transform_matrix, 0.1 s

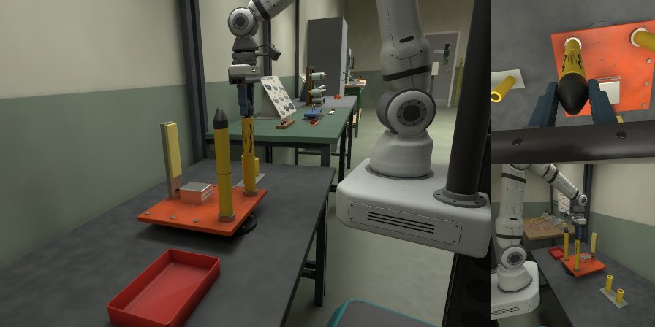R 435 161 314, 0 0 -100, -19 98 0, 32. Camera -49 866 409, 55 -78 -28, -82 -56 -4
matrix: -0.983 -0.186 0.001 0.435 -0.186 0.983 0.002 0.161 -0.001 0.002 -1.000 0.314; gripper: 0.032

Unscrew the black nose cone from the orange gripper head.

matrix: -0.983 -0.184 0.001 0.435 -0.184 0.983 0.003 0.161 -0.001 0.003 -1.000 0.316; gripper: 0.044
